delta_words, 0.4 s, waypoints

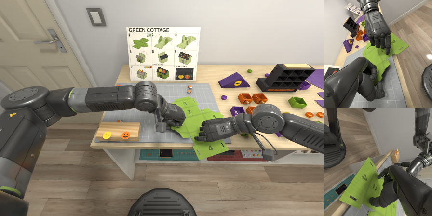R 181 469 249, -11 90 41, -97 0 -26, 43, tips 14 7 125, 14 86 126, 6 44 69, -10 41 61, -22 40 55. L 48 456 282, -4 100 -1, -96 -4 -29, 0, tips 17 -24 107, 20 -35 72, 6 -43 75, -10 -40 66, -21 -39 59. Base. Head 0 45. Camera 493, 0 76 65, 100 0 0

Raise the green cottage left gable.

R down 2 tipaway 0 open 4t501498500i501503500m500500503r500500502l501499502 L right 13 up 24 away 4 tipaway 0 open 1t500500500i500500500m500500500r500500500l501500500 B500500500 E500500
